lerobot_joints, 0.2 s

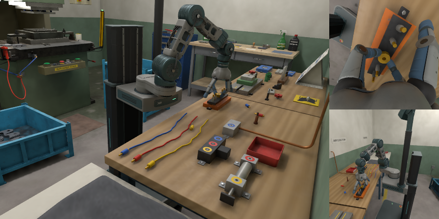R joints 10 -86 18 111 1 50 83, 314 323 60, 1 0 -100, 99 -13 1, 26, tips 0 -22 156, 111 0 149, 0 23 156, -111 0 149. Torso joints 577. Base. Camera 1023 -812 492, -66 65 -39, 68 73 5
{"j1.pos": 9.6, "j2.pos": -85.5, "j3.pos": 18.3, "j4.pos": 111.2, "j5.pos": 0.5, "j6.pos": 50.3, "j7.pos": 82.8, "grip.pos": 16, "thumb_x.pos": 0.0, "thumb_y.pos": -21.9, "thumb_z.pos": 155.7, "index_x.pos": 110.5, "index_y.pos": 0.0, "index_z.pos": 148.6, "middle_x.pos": 0.0, "middle_y.pos": 22.7, "middle_z.pos": 156.4, "ring_x.pos": -110.5, "ring_y.pos": 0.0, "ring_z.pos": 148.6, "t1.pos": 576.5, "forward.pos": 0.0, "left.pos": 0.0, "turn_left.pos": 0.0}

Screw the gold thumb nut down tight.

{"j1.pos": 8.5, "j2.pos": -84.2, "j3.pos": 17.9, "j4.pos": 111.7, "j5.pos": 0.0, "j6.pos": 50.6, "j7.pos": 111.4, "grip.pos": 7, "thumb_x.pos": 0.0, "thumb_y.pos": -6.0, "thumb_z.pos": 147.7, "index_x.pos": 103.5, "index_y.pos": 0.0, "index_z.pos": 152.6, "middle_x.pos": 0.0, "middle_y.pos": -3.5, "middle_z.pos": 142.2, "ring_x.pos": -103.5, "ring_y.pos": 0.0, "ring_z.pos": 152.6, "t1.pos": 576.6, "forward.pos": -0.1, "left.pos": 0.0, "turn_left.pos": 0.0}
